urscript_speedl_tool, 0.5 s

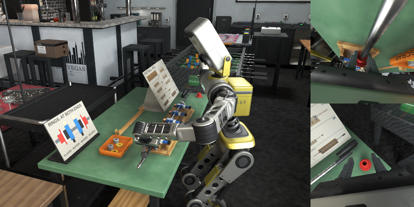R 340 658 1952, -50 65 58, 76 0 65, 53. L -19 694 1142, 21 77 61, -94 0 33, 26. Base. Camera 740, 0 38 93, 100 0 0

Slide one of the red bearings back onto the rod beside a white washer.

speedl(in_tool([0.000, 0.000, 0.000, 0.00, 0.00, 0.00]), a=5) # right
rq_move(133) # right
speedl(in_tool([0.000, 0.000, 0.000, 0.00, 0.00, 0.00]), a=5) # left
rq_move(255) # left
set_base([0.000, 0.000, 0.000])
